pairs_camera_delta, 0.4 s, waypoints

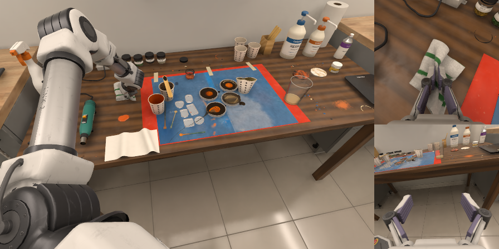R 588 226 543, -25 -58 78, 97 -10 23, 96. L -303 -164 938, -46 5 88, 75 -50 42, 5. Camera 1387, 0 -65 -76

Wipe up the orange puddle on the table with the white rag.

R: position x=+0 y=+0 z=+0 | L: position x=+0 y=-1 z=-4 rotation rx=+0.1 ry=+0.5 rz=+0.0 grip=-5
